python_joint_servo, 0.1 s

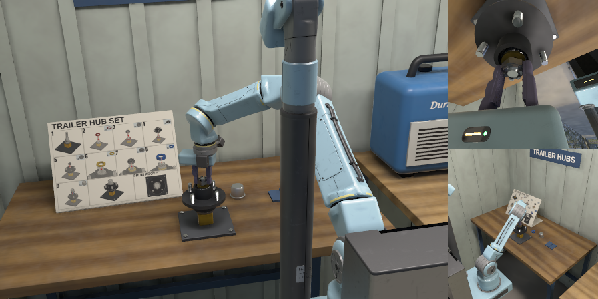R joints -1 46 45 83 -55 77 -128, 578 257 157, 0 0 -100, -38 -92 0, 27. Torso joints 500. Base. Camera -688 386 791, 91 -13 -39, -16 -99 -4
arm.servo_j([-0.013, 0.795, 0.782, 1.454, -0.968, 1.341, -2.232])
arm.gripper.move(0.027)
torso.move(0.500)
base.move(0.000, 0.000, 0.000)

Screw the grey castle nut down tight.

arm.servo_j([-0.026, 0.785, 0.757, 1.458, -0.944, 1.329, -2.099])
arm.gripper.move(0.000)
